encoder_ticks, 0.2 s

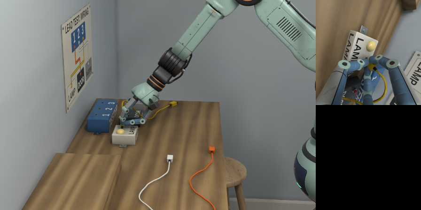R joints 15 31 103 87 22 -88, 610 -83 907, 61 19 -77, 79 -17 59, 8, tips 0 -7 142, 13 3 144, -15 5 145. Torso joints 249. Base. Camera 384 1512 1557, 7 -94 -34, -100 -7 0
2219,2402,3225,3043,2293,1043,8,0,-7,142,13,3,144,-15,5,145,249,0,0,2048

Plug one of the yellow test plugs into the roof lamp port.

2215,2410,3223,3053,2291,1033,1,0,-3,140,-4,-2,135,1,-1,137,249,0,0,2048
